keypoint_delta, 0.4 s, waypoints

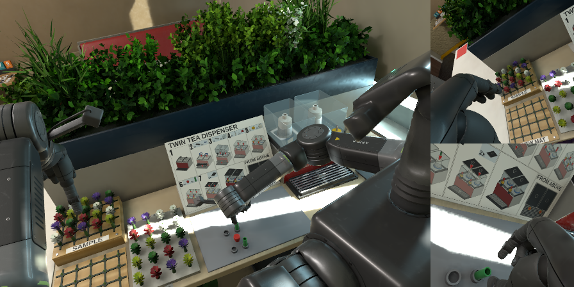R -28 789 685, 1 100 3, 19 -3 98, 15, tips 15 26 125, 15 68 126, 6 43 74, -10 40 66, -21 39 59. L -328 357 411, 0 100 0, 51 0 -86, 96, tips 15 12 123, 21 -106 124, 4 -106 125, -13 -107 122, -28 -104 102. Base. Camera 1670, -7 56 82, 99 13 0

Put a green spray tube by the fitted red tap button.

R501509500498499496500499504t500500500i500501500m500500500r500500500l500500500 L500500500500501500500500500 B500500500
